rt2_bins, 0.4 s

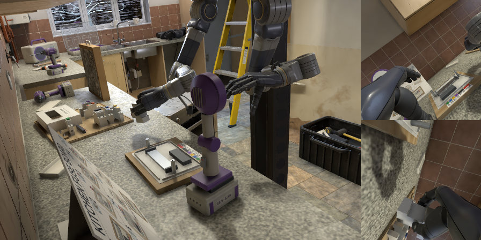R 505 -77 1015, 30 -84 -45, 94 34 0, 29, tips 15 23 124, 23 67 125, 7 68 125, -10 43 56, -22 42 51. L 317 310 1090, 62 -17 -77, -74 21 -64, 96, tips 15 12 123, 21 -106 124, 4 -106 125, -13 -107 122, -28 -104 102. Base. Camera 875 1000 1402, -42 -83 -37, -87 49 -10

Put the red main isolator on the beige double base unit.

0 128 128 98 127 128 128 215 128 128 128 128 128 128 128 128 128 128 128 128 128 128 128 128 128 128 128 128 128 0 128 128 128 128 128 128 128 128 128 128 128 128 128 128 128 128 128 128
